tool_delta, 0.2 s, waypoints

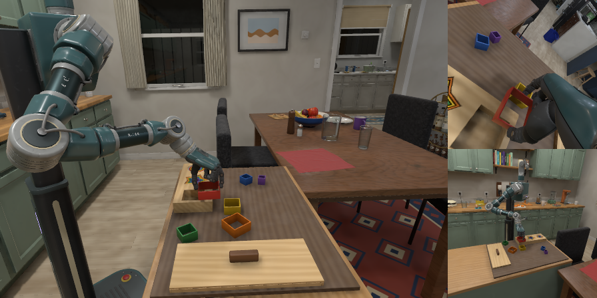R -57 393 748, 1 100 -1, 100 -1 10, 44, tips 15 7 125, 15 87 126, 6 45 62, -10 43 56, -22 42 51. Base. Camera 492, -1 34 94, 100 2 0

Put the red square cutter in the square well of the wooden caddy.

R520460502500500500486t501512500i501488500m500500500r500500500l500500500 B500500500
